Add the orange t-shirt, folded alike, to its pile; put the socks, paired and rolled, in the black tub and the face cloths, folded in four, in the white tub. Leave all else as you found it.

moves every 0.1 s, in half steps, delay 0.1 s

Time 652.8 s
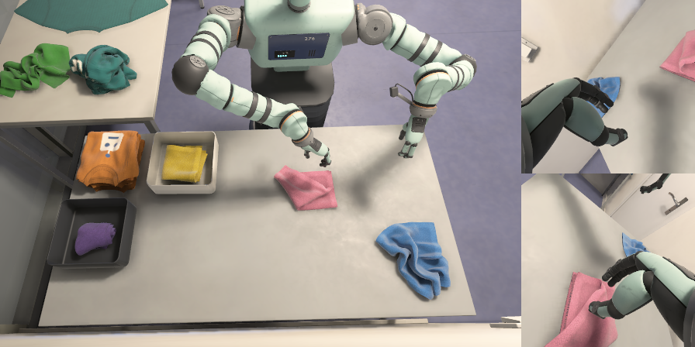C564 R537731376498600500589502454037t513515604i518564605m504564605e452650392 L600708373501600509511491599039t512486604i518434605m503435605e652697434

R455508521498526497500
R453508522498524497500
R452510521498524497500
R450514522498524497500
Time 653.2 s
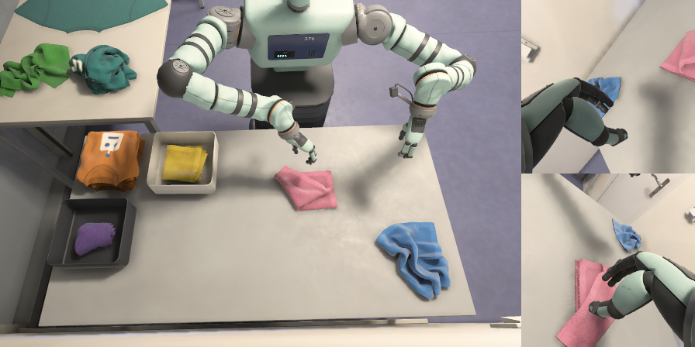C564 R527733380501600498578498438037t513515604i518564605m504564605e441656394 L600708373501600509511491599039t512486604i518434605m503435605e652697434

R448516523497524495500e460524511
R447518521496524498500e460526511
R447522521496524498500e463532512
R449522520498522497500
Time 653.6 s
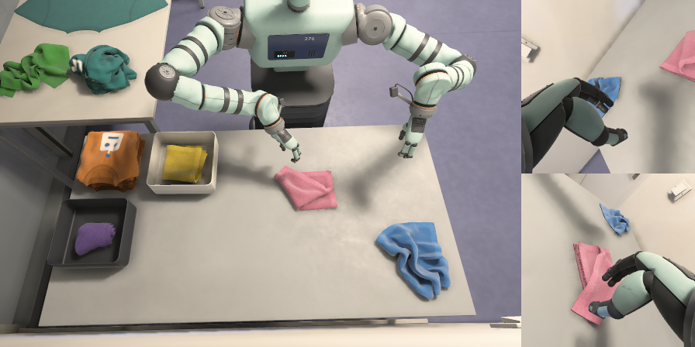C564 R516738384503600495566494425037t513515604i518564605m504564605e432662397 L600708373501600509511491599039t512486604i518434605m503435605e652697434

R469514513499514498500
R490504506
hold
hold
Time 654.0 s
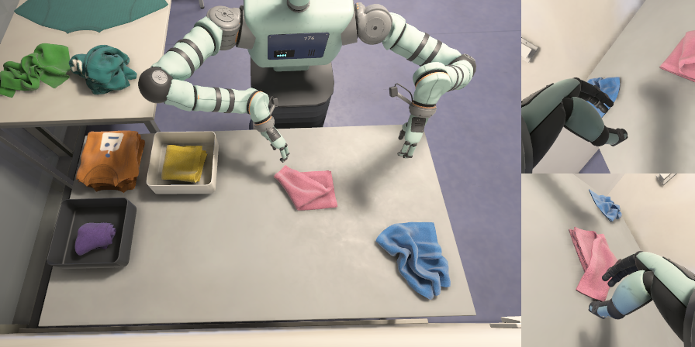C564 R511740386504600494559493419037t513515604i518564605m504564605e429664398 L600708373501600509511491599039t512486604i518434605m503435605e652697434

hold
R501512497501502502500
R505526493503506501500t500501500
R507532489503508501500
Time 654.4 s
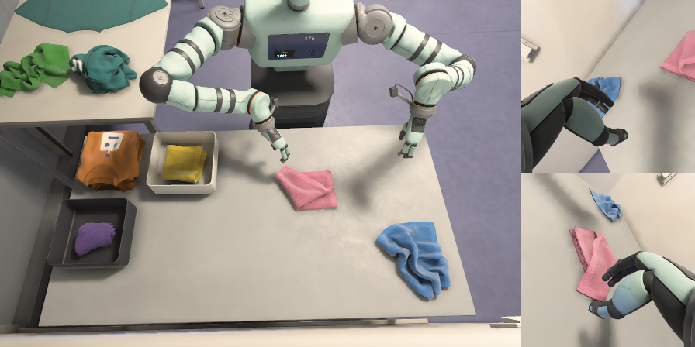C564 R511742386504600494558493419037t513515604i518564605m504564605e430665397 L600708373501600509511491599039t512486604i518434605m503435605e652697434

R507532489501508502500i500499500m500499500
R507530492501508502500
R507530492503506501500
R505528493
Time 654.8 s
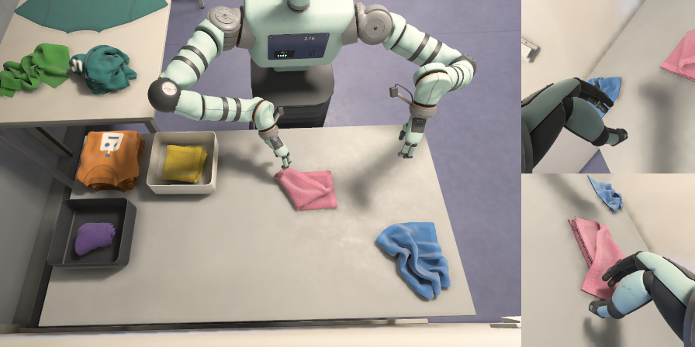C564 R513749383502600496554496416035t513515604i518563605m504564605e434672395 L600708373501600509511491599039t512486604i518434605m503435605e652697434

R502528496500502500500
R502526496e510520494
R502524496e511516496
R502512499
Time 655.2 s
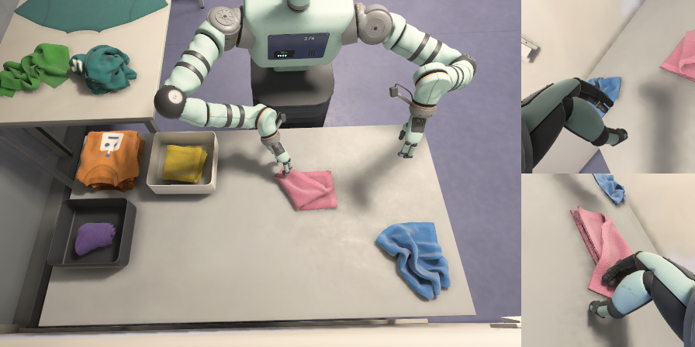C564 R514757381502600497552497415035t513515604i518563605m504563605e437678393 L600708373501600509511491599039t512486604i518434605m503435605e652697434

R498502501
hold
Rt500502500i500498500m500499500
Rt500504500i500497500
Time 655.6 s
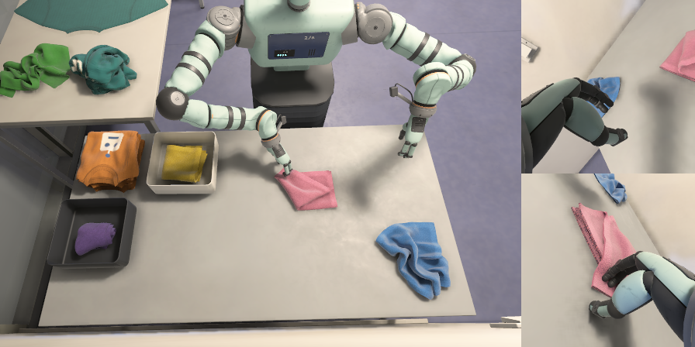C564 R514758381502600497552496415034t513516604i518563605m504562605e437678393 L600708373501600509511491599039t512486604i518434605m503435605e652697434

Rt500502500i500498500
Rt500504499i500497499m500499500
Rt500509499i500493499m500497500
Rt499500500i500499500m500499500
Rt500503500i500497500m500499500
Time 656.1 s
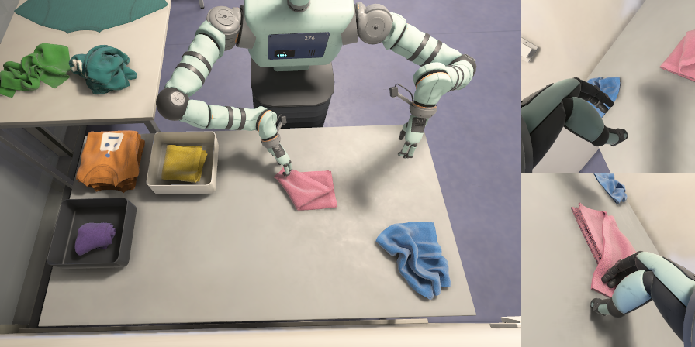C564 R514758381502600497552496415024t513522604i518558605m504560605e437678393 L600708373501600509511491599039t512486604i518434605m503435605e652697434

Rt500498501i500500501m500499501
Rt500502500i500499500m500500501
Rt501508499i500495499m500498500
Rt500501500i500498500m500497500
Rt500504499i500497499m500498499
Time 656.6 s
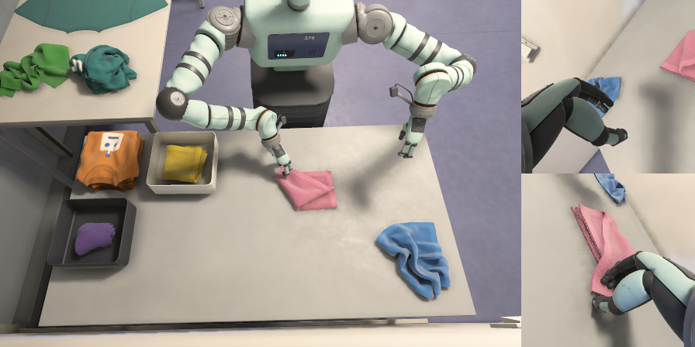C564 R514758381502600497552496415018t513526604i518555605m504558605e437678393 L600708373501600509511491599039t512486604i518434605m503435605e652697434

Rt499499501i500500501m500499501
Rt500498500i500501500
Rt500504499i500497500m500499500
Rt501512497i500492498m500495499
Rt501516495i499490497m500494498
Rt501512496
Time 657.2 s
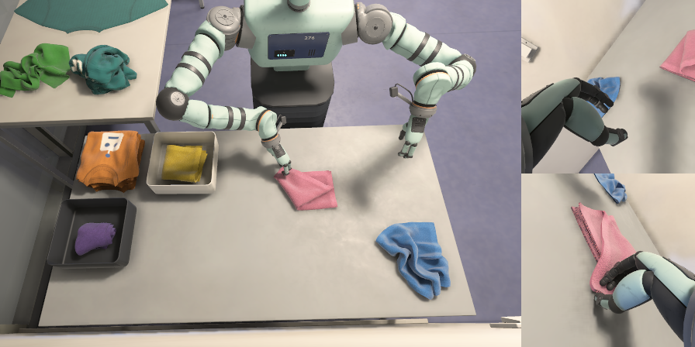C564 R514758381502600497552496415009t513531603i518551604m504554604e437678393 L600708373501600509511491599039t512486604i518434605m503435605e652697434

Rt501508497i500494498m500497499
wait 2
Rm500498500
Rt501507498i499494499
hold
Rt501508497i499493498m500498500
R500490500t501509497i500492498m500498500
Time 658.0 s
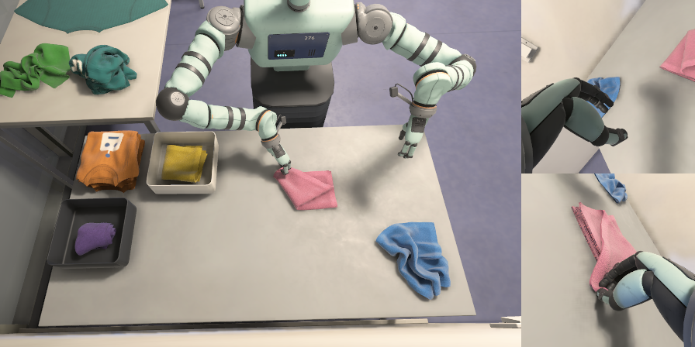C564 R514758381502600497552496415002t514535602i517549604m504550604e437678393 L600708373501600509511491599039t512486604i518434605m503435605e652697434

R500482500m500497500
R500478500
R502476499t501510496i499491497
R506474499496500498500t501511496m500498499
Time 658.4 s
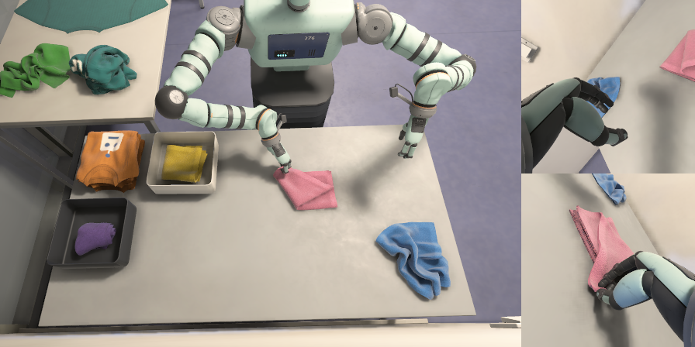C564 R514755381502600497552496415001t514535603i518548605m504548604e436676393 L600708373501600509511491599039t512486604i518434605m503435605e652697434

R509474499494502497500m500498499
R510474497493502495500
R510472497493502495500m500498499
R510472497491502496500i500490496
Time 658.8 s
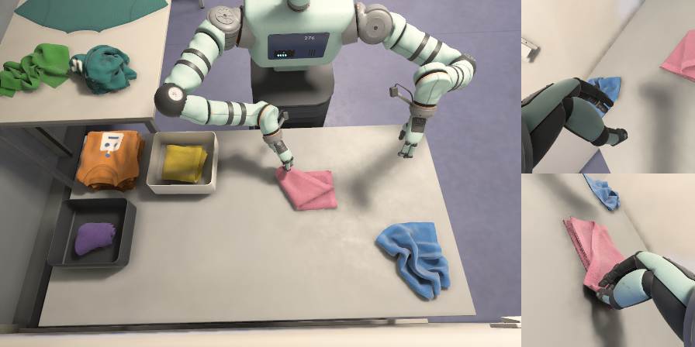C564 R517749380505600493551491414000t513535603i517548605m504548604e437674393 L600708373501600509511491599039t512486604i518434605m503435605e652697434

R511474499491502496500m500497499
R511474499493502495500e505492497
R508476498493502495500e505492497
R504484500
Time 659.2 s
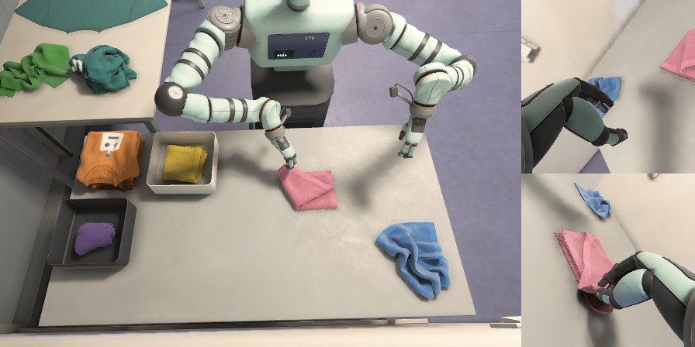C564 R519745379507599487549485414000t514535603i518548605m503547604e437673393 L600708373501600509511491599039t512486604i518434605m503435605e652697434

Rt501511495
R498496501499500498500
hold
hold
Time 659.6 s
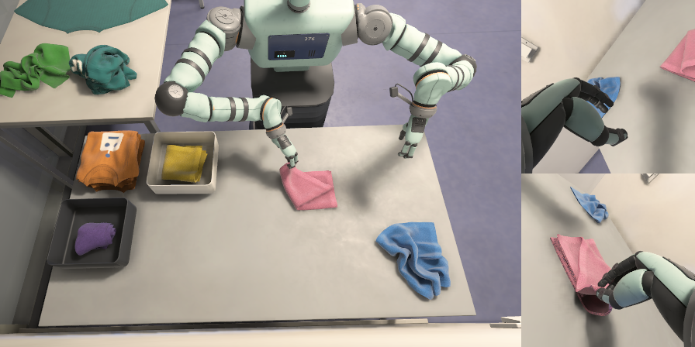C564 R520743378509598485549482414000t514535603i519548605m503547604e437672393 L600708373501600509511491599039t512486604i518434605m503435605e652697434

R502484499 L479508507494506501500i500501500
R505472497 L459520512488512502500t500499500i500500501
R505468497497500499500 L452522513484512504500i500501500m500501500
R502466496 L452522513484512504500i501500500e474560499
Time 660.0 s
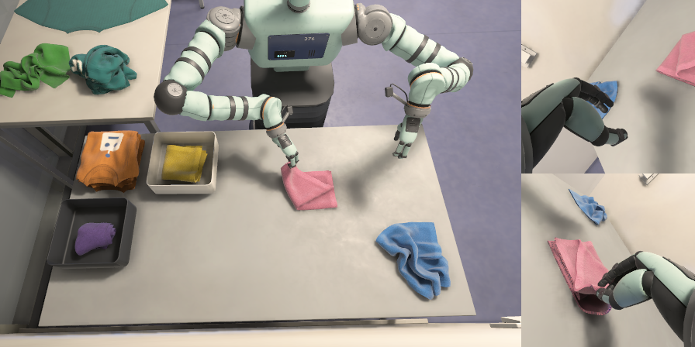C564 R521739378509598485549482414000t514535603i519548605m503547604e438669393 L594711374500600503517497599039t512486604i518435605m503435605e650704434

R502468496 L454522512486514503500i500502500e470564501
R502472496 L455522510486514503500i500501500
R502474496499500498500 L455524510484512504500t501495500i500503500m500502500
R503476498 L457524509484512504500t500499500i500501500m500501500
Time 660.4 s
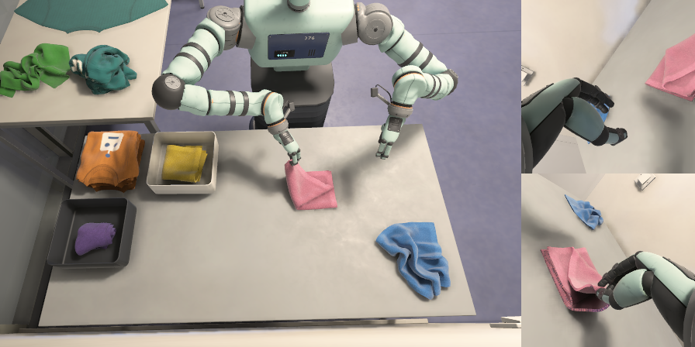C564 R521733376509598484548481415000t514535603i519548605m503547604e438664394 L584717376496600492526509596037t512486604i518436605m503436605e643717435

R503480498497500499500 L458522508486514503500t500495500i500503500m500502500
R502482499 L458524508486514503500t500501500i500501500m500501500e459562517
R500486500 L460524507484512504500
R500492500499500498500 L461522504484512504500t500501500
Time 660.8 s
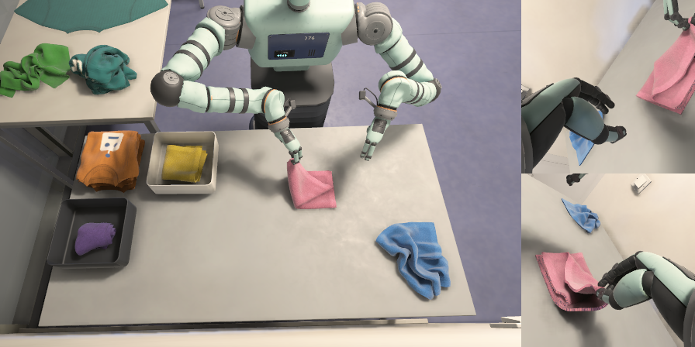C564 R522730376510598482548480415000t514535603i519548605m503547604e438663394 L576722376493598483534519592032t513482604i518438605m503438605e638727438

R499494503 L461524504485512506500
R499496503 L463524503486512508500i500501500
L464524502486514508500m500501500
L463524500486514508500
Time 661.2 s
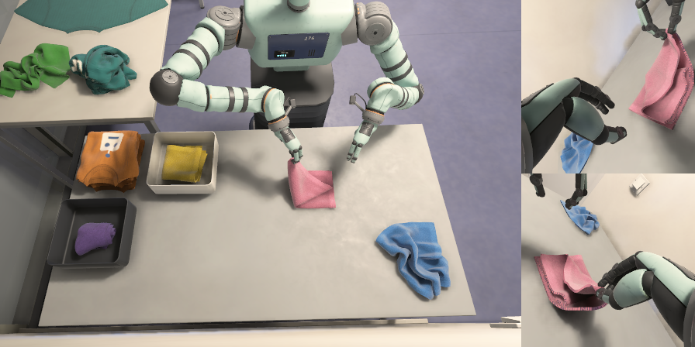C564 R522729375511598482548479415000t514535603i519548605m503547604e438662394 L567728377485595471542532585033t513483604i518439605m503438605e629739447

L465524499486512508500t500499500
L467526498487512510500
L468526500487514510500t500495500i500503500m500502500
L467526498486512508500t500499500i500501500m500501500
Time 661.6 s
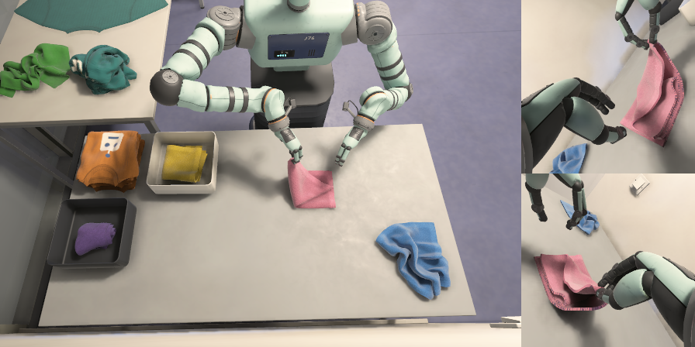C564 R522729375511598482548479415000t514535603i519548605m503547604e438662394 L559735376476590464548543577031t513483604i518439605m503439605e624744454

L468526497484512509500t500496499i500503499m500502499
L470526496485514511500t500501500i500499500m500501500
L469526495487514510500i500499500
L472524495488512507500
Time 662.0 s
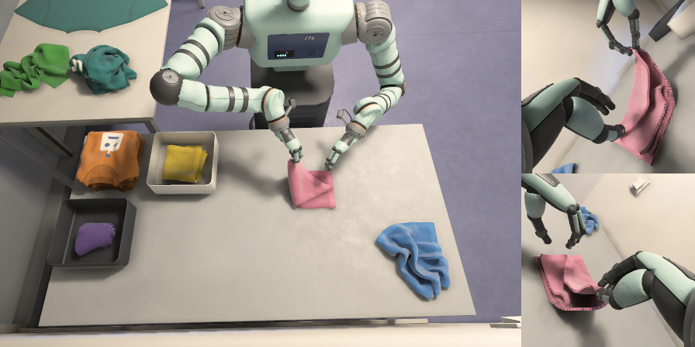C564 R522729375511598482548479415000t514535603i519548605m503547604e438662394 L552741374466584458552554566027t513480604i518441605m503441605e622746459

L485512497491506505500
hold
hold
hold
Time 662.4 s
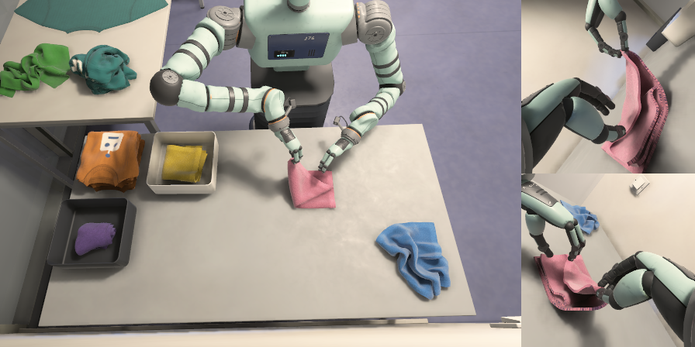C564 R522729375511598482548479415000t514535603i519548605m503547604e438662394 L549743374462581455552559561028t513481604i518440605m503441605e622747460

hold
L497496502
hold
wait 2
L491504501
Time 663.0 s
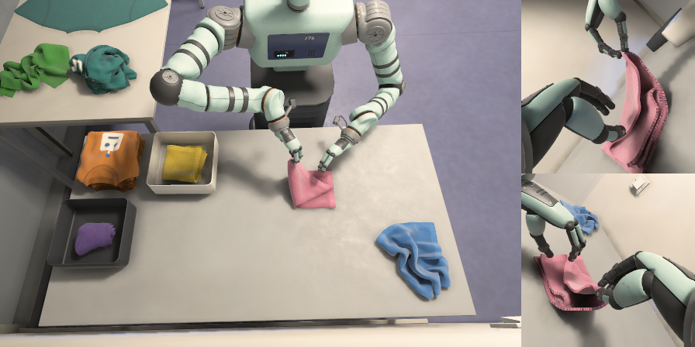C564 R522729375511598482548479415000t514535603i519548605m503547604e438662394 L548743374462581455552559561028t513481604i518440605m503441605e621747460

L481512499
L476514498500498500500
L476514498e463518503
L477514497500498500500e465516504
